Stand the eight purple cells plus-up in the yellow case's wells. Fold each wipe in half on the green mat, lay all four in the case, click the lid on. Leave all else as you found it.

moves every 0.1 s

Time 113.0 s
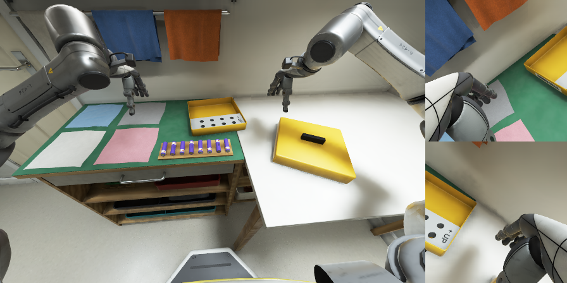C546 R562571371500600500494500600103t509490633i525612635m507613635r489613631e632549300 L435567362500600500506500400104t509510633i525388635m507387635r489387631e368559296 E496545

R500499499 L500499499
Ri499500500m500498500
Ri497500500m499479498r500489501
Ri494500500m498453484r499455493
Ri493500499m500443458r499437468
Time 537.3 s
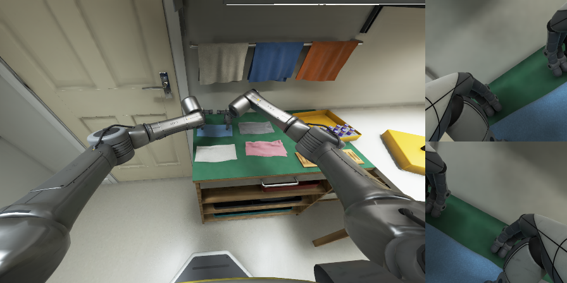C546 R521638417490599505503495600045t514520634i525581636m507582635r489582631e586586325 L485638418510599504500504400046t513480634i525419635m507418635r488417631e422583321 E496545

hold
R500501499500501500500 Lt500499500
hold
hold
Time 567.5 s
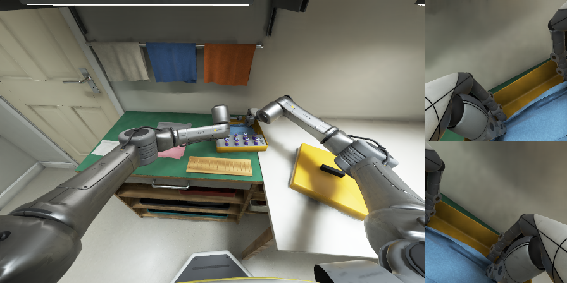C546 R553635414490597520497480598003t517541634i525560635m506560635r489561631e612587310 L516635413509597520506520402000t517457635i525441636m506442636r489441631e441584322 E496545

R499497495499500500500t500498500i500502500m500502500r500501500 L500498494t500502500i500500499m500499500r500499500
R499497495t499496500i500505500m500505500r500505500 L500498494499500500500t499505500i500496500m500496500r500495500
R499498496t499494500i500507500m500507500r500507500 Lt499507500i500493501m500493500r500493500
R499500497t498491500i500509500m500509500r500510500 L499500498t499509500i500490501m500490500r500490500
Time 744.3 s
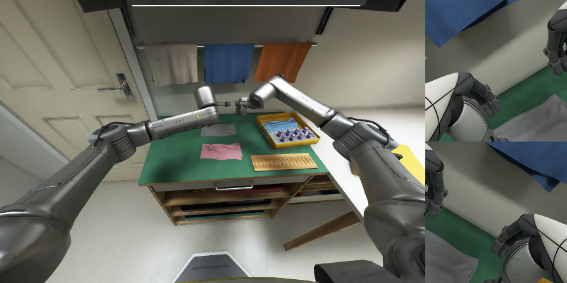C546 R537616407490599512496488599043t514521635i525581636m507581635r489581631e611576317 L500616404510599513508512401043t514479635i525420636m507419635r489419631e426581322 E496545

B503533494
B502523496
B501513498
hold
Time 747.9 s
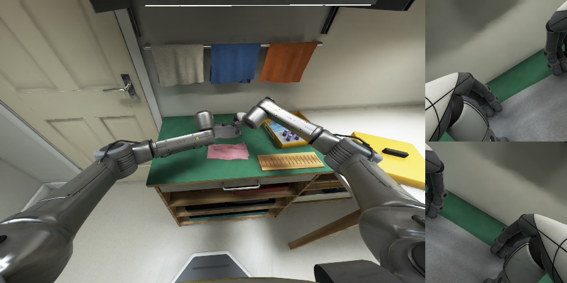C546 R534637407489598519496481598041t514523634i525580636m507580635r489581631e606589314 L498637404509598520508519402041t514477634i525421636m506420635r489419631e422594316 E496545

R499500492 L499500493502500500500
R500499492501500500500t499496501 L500499493
R500497495 L500497495500500500500
R500495499499500500500t499496500 L500495499498500500500
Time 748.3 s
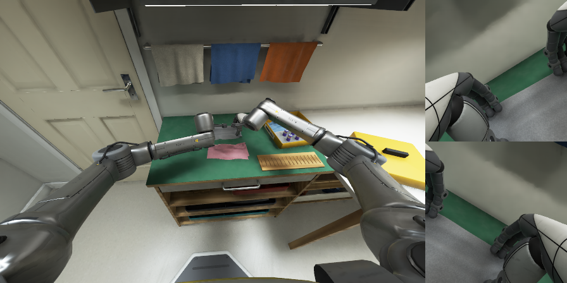C546 R534637405489597520496480598044t513520635i525580636m507580635r489581631e608589312 L498637402509597521508520402044t513480635i525421636m506420635r489419631e421595315 E496545

R499493501498500500500 L499493501498500500500
R499492502497500500500t500502500 L499492502498500500500t500498500
R498494506497500499500t501503500 L499494507497500500500e506489506
R498497512496500499500 L499497512496500499500
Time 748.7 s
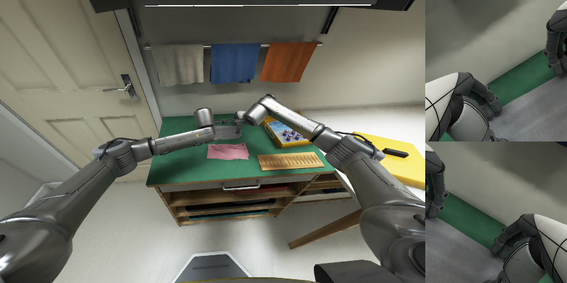C546 R534635407489598515496484599043t514520635i525580636m507580635r489581631e607587314 L498635404509598517508516402043t514479635i525421636m506420635r489419631e422593317 E496545

R498499515495500500500 L498499515495500499500
R498499516495500500500 L498499516495500499500
R498499516496500500500 L498499516495500500500
R498498514496500500500 L498498515496500500500
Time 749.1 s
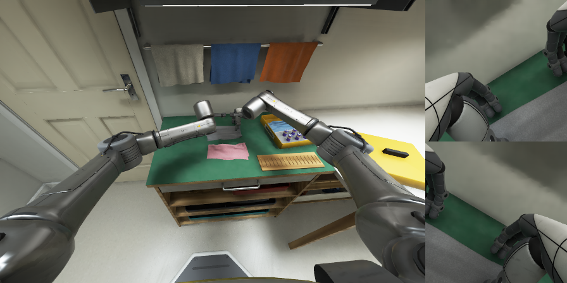C546 R534635413489599508496492600043t514521634i525580636m507580635r489581631e600584319 L497635411510599509507508401042t514479635i525421636m506420635r489419631e427588320 E496545

R499498508 L498498509
hold
hold
hold
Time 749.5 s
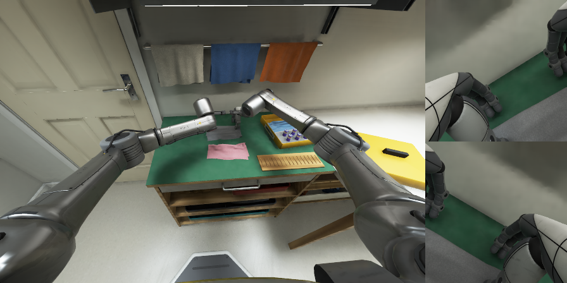C546 R534635415489599507496493600043t514521634i525580636m507580635r489581631e598583320 L497635413510599508508507401042t514479635i525421636m506420635r489419631e429587320 E496545

R499504500499500500500 L499504499499500500500
R499508501498500500500 L499508499498500500500
R499508500 L500508499498500499500
R499505499 L500505499
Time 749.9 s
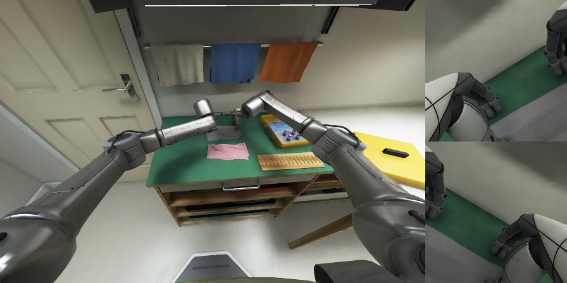C546 R534638415489599505496495600043t514521634i525580636m507580635r489581631e597584320 L497638413511599505508505400042t514479635i525421636m506420635r489419631e430588320 E496545

R499502498500500499500 L499502499
R500501498t500503500i500498500m500498500r500498500 L499501498t501497500i500502500m500502500r500502500
Rt500504499r500494500 L499501498t500495499m500501500r500506500
R500501497501500500500t501511498i500494499m500497499r500493500 L499501497t501489498i500506499m500503499r500507500
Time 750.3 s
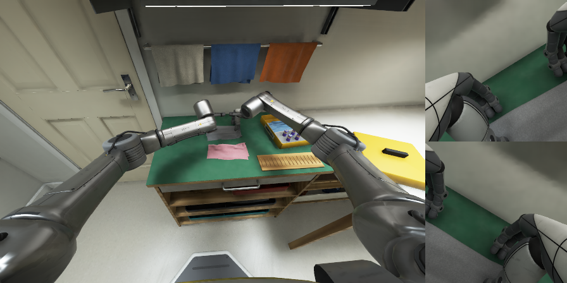C546 R534639415490599504496495600038t514524634i525578636m507578635r489577631e597584321 L497639413511599505508505400038t514476634i525423635m506421635r489423632e430588320 E496545

R500501497t500503500i500497500m500497500r500498500 L499501497501500500500t501497500i500502500m500503500r500502500
R500500497t500505499i500497499r500498500 L499500497t500495499i500503499m500502500r500502500
R500500497501500500500t501514497i499492498m500495499r500496500 L499500496501500500500t501486496i499508498m500504499r500503500
R500500496t500500501i500498500m500498500r500497500 L499500496501500500500t500500501i500502500m500502500r500503500
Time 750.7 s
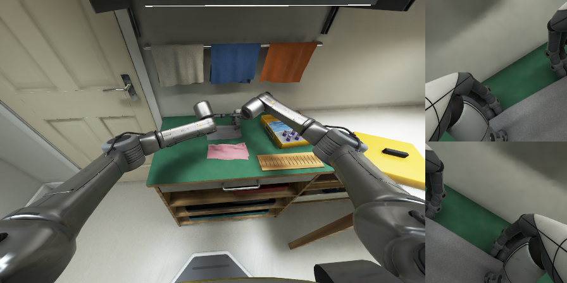C546 R534639414490599506496494600021t516535632i524570634m507573635r489572631e598585320 L497639411510599507508506400020t516465632i524430634m506426634r489427631e429589320 E496545

R499499496501500500500t499497501i500502501r500498500 L499499496t499502501i500501501m500504500
R499499496501500500500t500507498i500496499m500496499r500497500 L499499496501500500500t499497500i500501500m500502500r500503500
R499500496501500500500t502522492i499487496m500491497r500496500 L499500496t502480494i499511497m500506498r500504500
R500499496501500500500t503528489i499483495m500490497 L499500496501500500500t503471488i498517494m500509497
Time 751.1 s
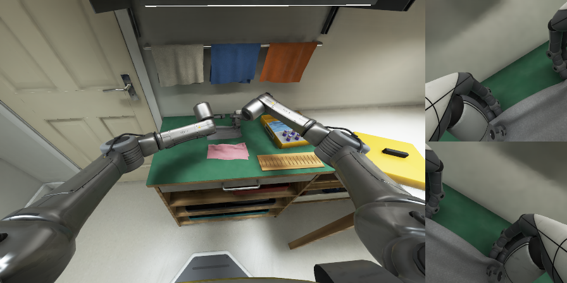C546 R534639413489599507496493600001t518547629i524563632m507567633r489569631e599585319 L497639410510599508508507401005t518455630i524436633m506431633r489431631e428590319 E496545

R500499496501500500500t501520492m499493498r500497500 L500499496t502477490r500503500
R500499496501500500500t500513495i499490497m499495499r500497500 L500499496501500500500t500485493i499511497m500506499r500503500
R499500496501500500500t500513494i498488496m500496499r500496500 L499499497t500486494r500503500
R499500496t500514494i498487496m500495499r500496500e498506498 L499499497501500500500t500485493i499514495m500504499r500503500
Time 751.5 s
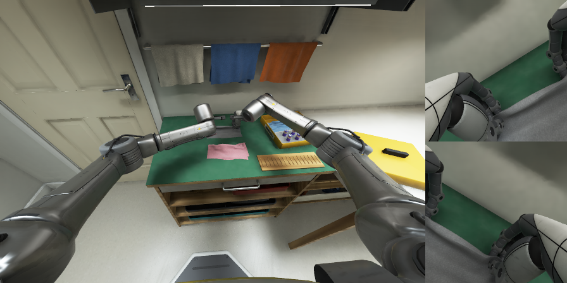C546 R534639412489599508496491600000t519551628i524564633m506562632r489565632e600586318 L497639409510599509508508401000t519450629i524436634m506437633r489434632e427591319 E496545

R500500496501500500500t500515493i498486495m500495499 L499499496501500500500t501484493i498515495m500505499r500504500
R500500496t501515493i498485495m500494499r500497500 L499500496501500500500t501484493i498516495
R500500497t501516493i498484495 L499500496501500500500t501484492m500505499e499499501
R499500496501500500500t501517492m500494498r500498500 L499500496t501482491i498518493m499505498r500502500
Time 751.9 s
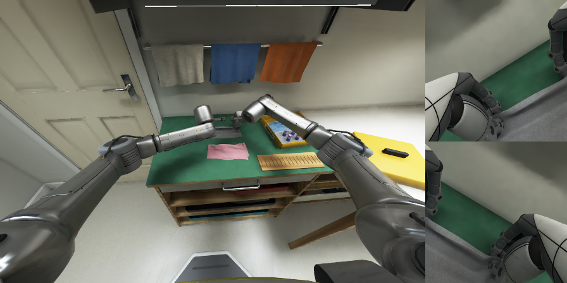C546 R534639411489599509496490599000t519550629i524563634m506561633r489561632e601587317 L497639408510599510508510401000t519450629i524436635m507439633r489438632e426591318 E496545

R499500496t501518492i498483494m500493498r500498500 L499499496501500500500t501481491m499506498r500503500
R499500496t501519491i498482493r500497500 L499499496t501481491i498518493
Rt501519491m500493497 Lt501481491
R499500498t501520490m499492496r500498500 Lt501481490i498519492
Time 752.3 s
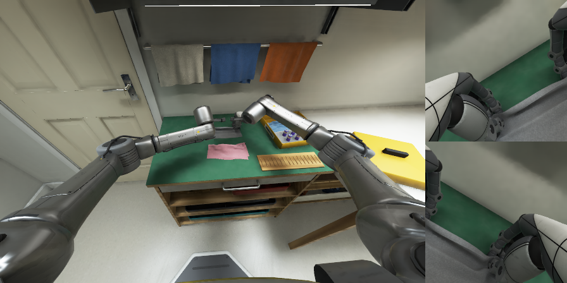C546 R534639410489599510496490599000t519551630i527562635m506560634r489558632e602587317 L497639408510599511508510401000t519449630i525435635m506440633r489441631e425591318 E496545

Rt501520490i496482493 Lt501481490i497520492m500505498r500501500
Rt501519490r500499500 Lt501481490
Rt501520490m500492497 Lt501481490
Rt502520490r500499500 Lt501481490
Rt502520490m500492497 Lt501481490
Rt502521489i495482492m500491496r500499500 Lt501481490
Rt502521489 Lt501481490
Rt502521489 Lt501481490
Rt502521489i496481492 Lt501481490
R499499499t502521489 L499498499t501481490
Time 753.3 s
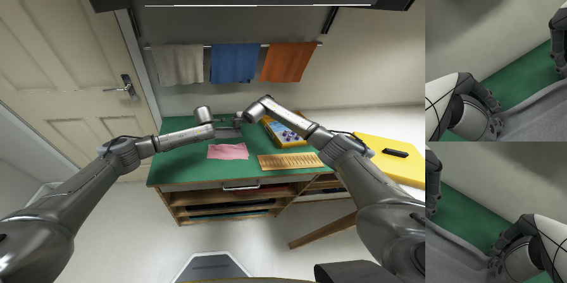C546 R534639410489599510496490599000t519551630i526562635m507560634r489556632e602587317 L497639408510599511508510401000t519449630i525435635m506441633r489442632e425591318 E496545

R499497499t502521489 L499497499t501481490
R499496499t502521489 L499496499t501481490
R499495498t502521489 L499495499t501481490
R499493498t502521489 L499493499t501481490
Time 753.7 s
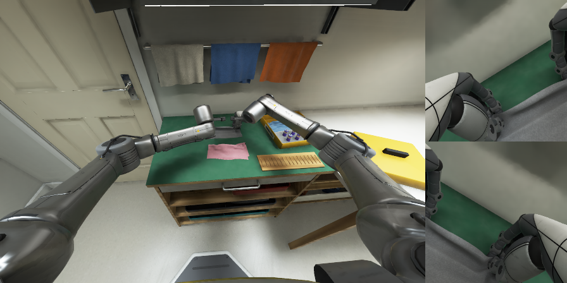C546 R534638410489599510496490599000t519551630i526562635m507559634r489556632e602587316 L497638407510599511508510401000t519449630i525435635m506441633r489442631e425591318 E496545

R499491499t501518491i496483493m499492497 L499491499t501481490
R499489499t500511496i497487496m500495498 L499489499t501481490
R499487498t499505499i498491497m500497499r500499500 L499488499t501481490
R499483498t500506498m500496498 L499484499t501481490
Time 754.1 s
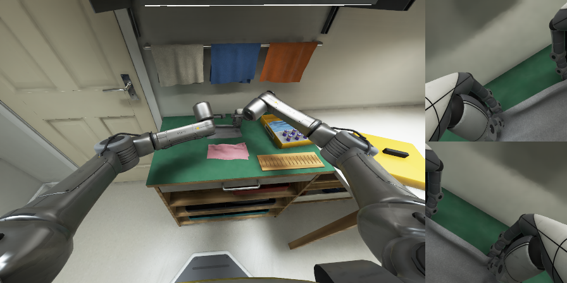C546 R534634410489599510496490599000t519550631i526562636m506559635r489556632e603585317 L497634407510599511508510401000t519449630i525435635m506441633r489442631e424589319 E496545

R498480498t500506497i497490496r500499500 L498480498t501481490
R498477498t500506497 L498476497t501481490
R497476497t500507497 L498476497t501481490
R497475497t500507498 L498476497t501481490e498486505
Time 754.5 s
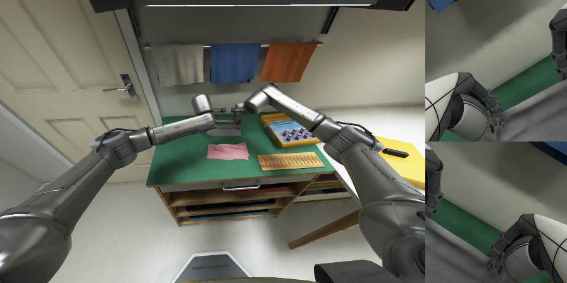C546 R534625409489599510496490599000t519549631i525562636m506559635r489555632e604581318 L496625407510599511508510401000t519449630i525435635m506441633r489442631e423586320 E496545

R497475497t500507498 L497475497t501481490
R497475497t500507498 L496474497t501481490
R496475497t500507497 L495475497t501481490
R494475497t500507497 L495476497t501481490
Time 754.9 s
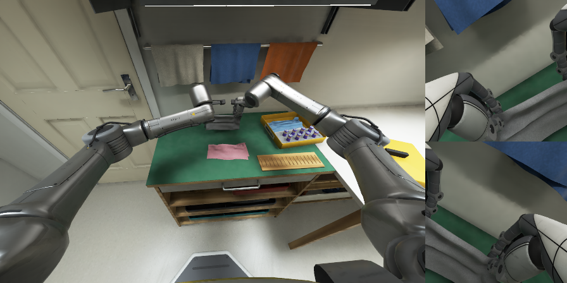C546 R532615408489599510496490599000t519549632i525562636m506559635r489555632e605576319 L495615406510599511508510401000t519449630i525435635m506441633r489442631e420580321 E496545

R494476497t500507497e495493505 L494477497t501481490
R495480497t500507497 L495480497t501481490
R496485497t500507497 L496485497t501481490
R497491498t500507497 L498491498t501481490
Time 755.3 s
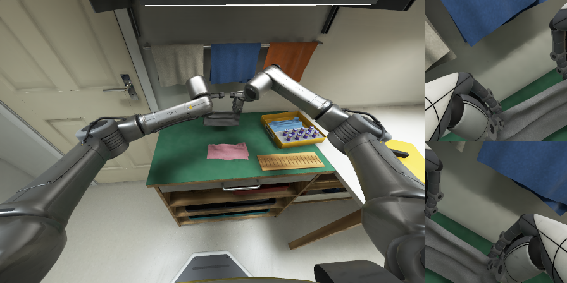C546 R531607408489599510496490599000t519549631i525562636m506559635r489555632e604572321 L493608405510599511508510401000t519449630i525435635m506441633r489442631e419577322 E496545

Rt500507498 Lt501481490
Rt500507498 Lt501481490
Rt500507498 L499499499t501481490
Rt500507497 Lt501481490
